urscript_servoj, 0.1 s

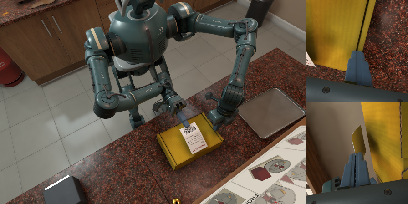R joints 91 12 -114 117 3 -100 25, 501 3 125, 99 3 -16, -16 0 -99, 0. L joints 107 27 -111 79 107 -71 49, 559 121 100, 10 -11 -99, 0 99 -11, 0. Torso joints 264. Base. Camera 778 -242 849, -52 19 -84, 41 91 -5
servoj([1.5796, 0.2043, -1.9960, 2.0342, 0.0590, -1.7538, 0.4300]) # right
rq_move(255) # right
servoj([1.8595, 0.4690, -1.9429, 1.3839, 1.8698, -1.2365, 0.8467]) # left
rq_move(255) # left
set_torso([0.264])
set_base([0.000, 0.000, 0.0000])

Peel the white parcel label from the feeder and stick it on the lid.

servoj([1.5622, 0.2204, -1.9532, 2.0432, 0.1526, -1.7163, 0.3969]) # right
servoj([1.8340, 0.4688, -1.9483, 1.3861, 1.8499, -1.2135, 0.8513]) # left
